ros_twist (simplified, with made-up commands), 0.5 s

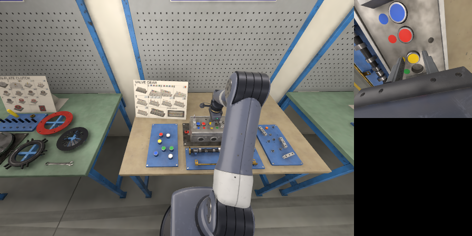R 569 -78 119, -1 1 -100, 100 1 -1, 43. Base. Head 0 48. Camera 21 153 778, 67 0 -74, 0 -100 0

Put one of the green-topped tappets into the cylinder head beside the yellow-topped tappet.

twist: {linear: {x: -0.068, y: 0.134, z: 0.123}, angular: {x: 0.00, y: 0.00, z: 0.00}}
gripper: {position: 0.043}
cmd_vel: {linear: {x: 0.000, y: 0.000}, angular: {z: 0.000}}
head: {pan: 0.00, tilt: 0.00}
